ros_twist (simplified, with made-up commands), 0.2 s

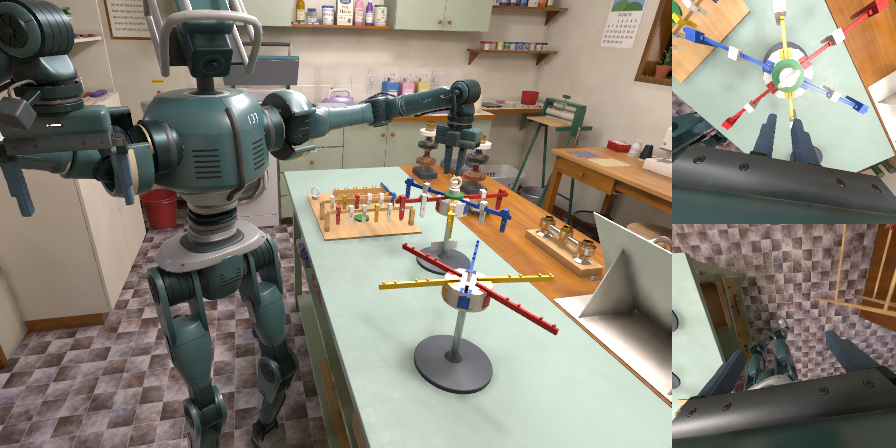R 331 -344 1290, -1 0 -100, -35 -94 0, 110. L 364 539 1159, 0 -1 -100, 99 17 0, 22. Base. Camera 939 -438 1511, -66 62 -44, 67 74 3

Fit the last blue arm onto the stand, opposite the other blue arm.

right_twist: {linear: {x: 0.000, y: 0.000, z: 0.000}, angular: {x: 0.00, y: 0.00, z: 0.00}}
right_gripper: {position: 0.110}
left_twist: {linear: {x: -0.194, y: 0.202, z: -0.003}, angular: {x: 0.01, y: 0.01, z: 0.63}}
left_gripper: {position: 0.022}
cmd_vel: {linear: {x: 0.000, y: 0.000}, angular: {z: 0.00}}
